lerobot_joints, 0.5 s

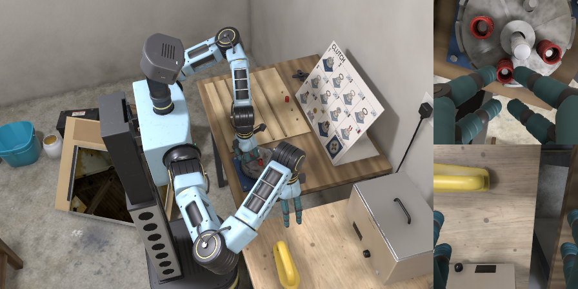R joints -6 93 33 123 -72 110 127, 340 -360 252, 0 0 -100, 0 100 0, 112, tips 19 -66 131, 19 66 131, -19 66 131, -19 -66 131. L joints 108 8 -103 114 -78 74 32, 304 -48 107, 0 0 -100, 35 -94 0, 13, tips 18 14 131, 19 -16 131, -19 -12 129, -19 9 130. Torso joints 702. Base. Camera 70 -996 1335, 9 64 -76, 97 -23 -8
{"right_j1.pos": -5.8, "right_j2.pos": 93.3, "right_j3.pos": 32.8, "right_j4.pos": 123.0, "right_j5.pos": -71.7, "right_j6.pos": 110.2, "right_j7.pos": 127.5, "right_grip.pos": 100, "right_thumb_x.pos": 18.6, "right_thumb_y.pos": -65.9, "right_thumb_z.pos": 131.1, "right_index_x.pos": 18.6, "right_index_y.pos": 65.8, "right_index_z.pos": 131.2, "right_middle_x.pos": -18.6, "right_middle_y.pos": 65.8, "right_middle_z.pos": 131.2, "right_ring_x.pos": -18.6, "right_ring_y.pos": -65.8, "right_ring_z.pos": 131.2, "left_j1.pos": 107.8, "left_j2.pos": 7.9, "left_j3.pos": -103.1, "left_j4.pos": 113.6, "left_j5.pos": -77.8, "left_j6.pos": 73.6, "left_j7.pos": 32.2, "left_grip.pos": 12, "left_thumb_x.pos": 18.5, "left_thumb_y.pos": 13.9, "left_thumb_z.pos": 131.0, "left_index_x.pos": 18.6, "left_index_y.pos": -15.6, "left_index_z.pos": 131.0, "left_middle_x.pos": -18.6, "left_middle_y.pos": -11.8, "left_middle_z.pos": 129.5, "left_ring_x.pos": -18.6, "left_ring_y.pos": 9.3, "left_ring_z.pos": 129.5, "t1.pos": 702.2, "forward.pos": 0.0, "left.pos": 0.0, "turn_left.pos": 0.0}

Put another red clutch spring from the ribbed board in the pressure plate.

{"right_j1.pos": -5.8, "right_j2.pos": 93.3, "right_j3.pos": 32.8, "right_j4.pos": 123.0, "right_j5.pos": -71.7, "right_j6.pos": 110.2, "right_j7.pos": 127.5, "right_grip.pos": 100, "right_thumb_x.pos": 18.6, "right_thumb_y.pos": -65.8, "right_thumb_z.pos": 131.2, "right_index_x.pos": 18.6, "right_index_y.pos": 65.7, "right_index_z.pos": 131.2, "right_middle_x.pos": -18.6, "right_middle_y.pos": 65.7, "right_middle_z.pos": 131.2, "right_ring_x.pos": -18.6, "right_ring_y.pos": -65.7, "right_ring_z.pos": 131.2, "left_j1.pos": 107.7, "left_j2.pos": 7.9, "left_j3.pos": -103.3, "left_j4.pos": 113.7, "left_j5.pos": -78.1, "left_j6.pos": 73.5, "left_j7.pos": 32.3, "left_grip.pos": 26, "left_thumb_x.pos": 18.5, "left_thumb_y.pos": 22.4, "left_thumb_z.pos": 131.2, "left_index_x.pos": 18.6, "left_index_y.pos": -24.2, "left_index_z.pos": 131.3, "left_middle_x.pos": -18.6, "left_middle_y.pos": -19.9, "left_middle_z.pos": 130.5, "left_ring_x.pos": -18.6, "left_ring_y.pos": 20.4, "left_ring_z.pos": 130.5, "t1.pos": 702.2, "forward.pos": 0.1, "left.pos": 0.0, "turn_left.pos": 0.0}
